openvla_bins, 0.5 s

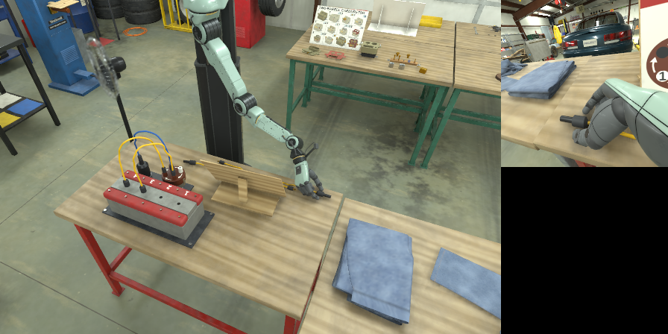R 321 121 1604, 65 72 24, -44 61 -66, 24, tips 20 26 149, 20 86 150, 8 52 89, -14 49 80. Base. Camera 1186, -2 -74 -67

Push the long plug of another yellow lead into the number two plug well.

128 128 128 128 128 128 36 129 131 128 128 122 128 128 128 128 128 128 128 128 128 128
